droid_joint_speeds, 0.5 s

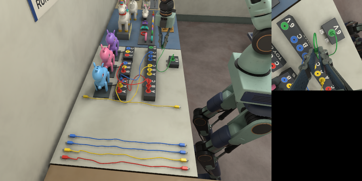R joints 15 30 -14 107 6 44 69, 450 -224 145, -2 -5 -100, -98 18 1, 11. Torso joints 382. Base. Camera 419 800 749, 13 -70 -70, -98 -19 1

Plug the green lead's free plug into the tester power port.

[-0.59, 0.76, -0.61, -0.74, -0.51, 0.23, 0.99, 1.00, 0.000, 0.000, 0.000, 0.000]
